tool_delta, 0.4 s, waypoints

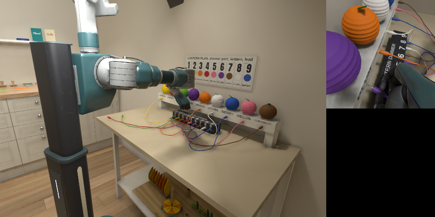R 169 353 1188, 19 86 48, 60 29 -75, 1, tips 18 34 106, 19 56 108, 7 45 64, -10 43 56, -22 42 51. Base. Camera 442, 1 29 96, 100 -2 0

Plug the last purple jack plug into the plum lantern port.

R507500502501500499499t501504498i501495497m500500500r500500500l501499501 B500500500
